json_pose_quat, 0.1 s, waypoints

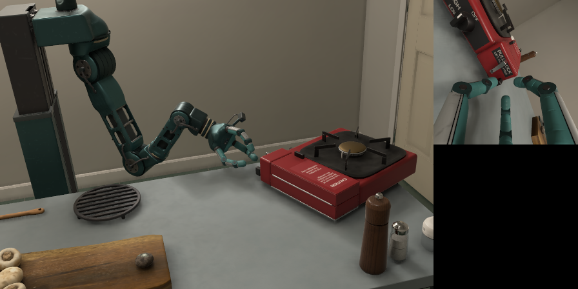R 476 -355 928, 46 -86 -21, -69 -50 53, 36, tips 0 -26 152, 22 13 152, -23 13 153. Camera 164 -1540 1547, 17 89 -43, 97 -22 -7
{"arm": {"position": [0.476, -0.355, 0.928], "rotation": [0.463, 0.753, -0.195, 0.424], "gripper": 0.036, "thumb": [0.000, -0.026, 0.152], "index": [0.022, 0.013, 0.152], "middle": [-0.023, 0.013, 0.153]}}

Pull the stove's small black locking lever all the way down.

{"arm": {"position": [0.478, -0.363, 0.916], "rotation": [0.443, 0.760, -0.219, 0.423], "thumb": [0.000, -0.026, 0.153], "index": [0.022, 0.013, 0.153]}}
